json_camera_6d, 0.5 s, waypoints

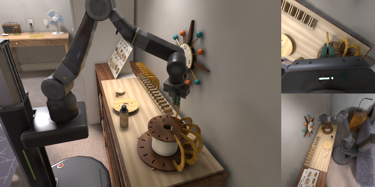R 175 45 858, 14 71 69, 80 33 -50, 4. Base. Camera 655, 4 -87 -49
{"arm": {"position": [0.175, 0.045, 0.858], "rotation": [0.586, -0.616, 0.526, 0.799, 0.330, -0.503], "gripper": 0.004}, "base": [0.000, 0.000, 0.000]}

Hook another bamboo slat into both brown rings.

{"arm": {"position": [0.179, 0.091, 0.848], "rotation": [0.542, -0.635, 0.551, 0.830, 0.302, -0.468], "gripper": 0.000}, "base": [0.000, 0.000, 0.000]}
